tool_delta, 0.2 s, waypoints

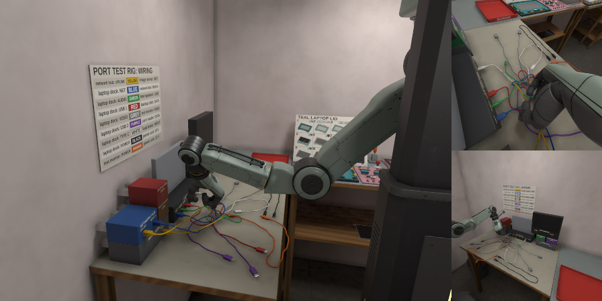R -89 461 954, -42 87 25, 86 29 41, 7, tips 22 38 129, 24 75 130, 8 52 90, -13 48 80. Base. Camera 545, 0 27 96, 100 -1 0

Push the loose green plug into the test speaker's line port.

R536542516495501522499t500499500i500500500m500500500r500500500 B500500500
